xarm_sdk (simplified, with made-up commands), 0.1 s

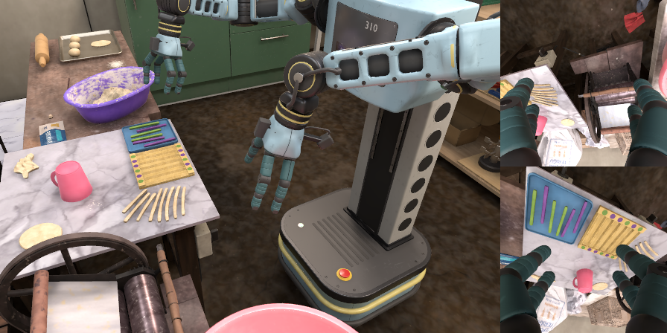R 503 -338 791, 32 12 -94, -34 94 0, 75, tips 19 -45 131, 19 46 131, -19 46 131, -19 -46 131. L 471 171 800, 31 -13 -94, 38 92 0, 112, tips 19 66 131, 19 -66 131, -19 -66 131, -19 66 131. Base. Camera 749 654 1259, -37 -70 -61, -88 47 -1
right.set_servo_cartesian([502.7, -337.7, 790.5, 179.9, 20.1, -160.0])
right.set_gripper_position(569)
right.move_thumb(18.6, -45.4, 130.7)
right.move_index(18.6, 45.5, 131.3)
right.move_middle(-18.6, 45.5, 131.3)
right.move_ring(-18.6, -45.5, 131.3)
left.set_servo_cartesian([470.8, 171.5, 800.3, 179.9, 19.8, 157.5])
left.set_gripper_position(850)
left.move_thumb(18.6, 66.0, 131.1)
left.move_index(18.6, -66.1, 131.0)
left.move_middle(-18.6, -66.1, 131.0)
left.move_ring(-18.6, 66.0, 131.1)
base.move(0.0, 0.0, 0.0)

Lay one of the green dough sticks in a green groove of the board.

right.set_servo_cartesian([506.8, -342.3, 780.8, 179.8, 18.6, -161.5])
right.set_gripper_position(529)
right.move_thumb(18.6, -39.4, 131.7)
right.move_index(18.6, 41.5, 131.3)
right.move_middle(-18.6, 41.5, 131.3)
right.move_ring(-18.6, -41.5, 131.3)
left.set_servo_cartesian([470.4, 171.3, 800.6, 179.9, 19.8, 157.5])
base.move(0.1, 0.1, 0.0)
